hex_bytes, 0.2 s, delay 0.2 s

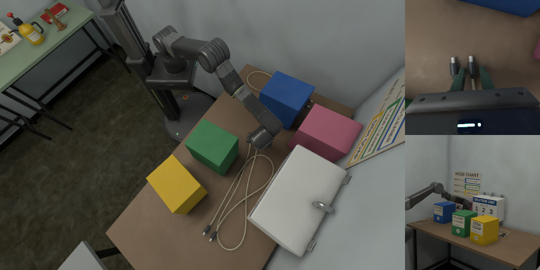R 137 923 368, 11 94 32, 94 0 -34, 30. Base. Camera 946, -15 90 41, 99 17 0

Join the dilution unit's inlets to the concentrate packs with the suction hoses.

7E97FE834800800800BA2800800800
